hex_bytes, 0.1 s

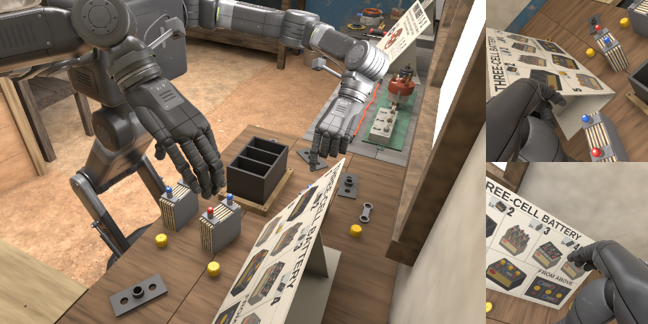R -78 331 420, 0 100 0, 81 0 -58, 96, tips 15 -12 123, 21 106 124, 4 106 125, -13 107 122, -28 104 102. L 193 476 654, 0 100 0, 60 0 80, 59, tips 15 4 124, 15 -97 126, 6 -44 74, -10 -40 66, -22 -39 60. Base. Camera 671, 1 61 80, 100 -2 0

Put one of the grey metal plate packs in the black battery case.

8008008008008008000008008008008008008008008008008008008008008008007FF7EC87C7FE802842618800800800800800800800800800800800800800800800800800800
